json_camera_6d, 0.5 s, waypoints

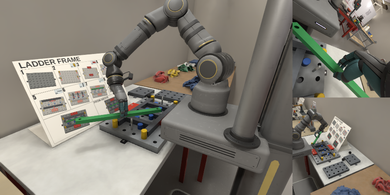R -96 64 622, -5 93 36, 37 36 -86, 16, tips 13 24 104, 20 53 105, 6 53 105. Base. Camera 388, 3 -93 -37
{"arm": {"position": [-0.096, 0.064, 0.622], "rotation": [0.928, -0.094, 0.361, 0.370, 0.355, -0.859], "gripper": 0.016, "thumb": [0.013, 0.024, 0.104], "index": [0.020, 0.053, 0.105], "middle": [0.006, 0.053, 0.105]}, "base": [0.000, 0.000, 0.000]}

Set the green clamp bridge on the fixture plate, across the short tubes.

{"arm": {"position": [0.010, -0.001, 0.755], "rotation": [0.580, -0.275, 0.767, 0.814, 0.234, -0.532], "gripper": 0.002, "thumb": [0.015, 0.047, 0.095], "index": [0.018, 0.039, 0.100], "middle": [0.005, 0.041, 0.100]}, "base": [0.000, 0.000, 0.000]}
